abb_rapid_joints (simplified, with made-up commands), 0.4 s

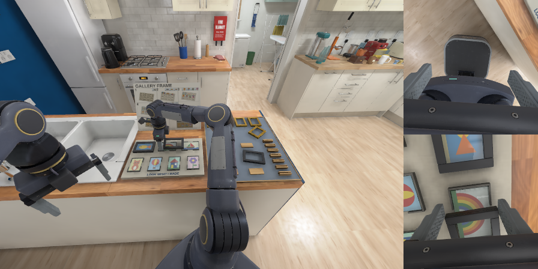R joints 41 48 52 71 -57 78 -28, 566 -366 59, 6 2 -100, 65 -76 2, 76. L joints -48 24 -5 79 -13 91 44, 378 -6 281, 0 0 -100, 0 -100 0, 110. Torso joints 535. Base. Head -50 42. Camera 27 -66 645, 47 -57 -67, -77 -64 0
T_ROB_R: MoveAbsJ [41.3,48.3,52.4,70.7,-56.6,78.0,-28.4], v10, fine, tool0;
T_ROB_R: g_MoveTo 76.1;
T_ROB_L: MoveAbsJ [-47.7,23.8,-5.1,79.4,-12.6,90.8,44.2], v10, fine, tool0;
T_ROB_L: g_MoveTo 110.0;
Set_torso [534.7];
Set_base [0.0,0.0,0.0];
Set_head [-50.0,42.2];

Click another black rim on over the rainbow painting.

T_ROB_R: MoveAbsJ [35.5,54.2,52.7,59.2,-55.9,85.2,-28.3], v150, fine, tool0;
T_ROB_R: g_MoveTo 63.9;
T_ROB_L: MoveAbsJ [-47.8,23.8,-5.1,79.3,-12.5,90.9,44.2], v10, fine, tool0;
Set_head [-49.9,42.2];
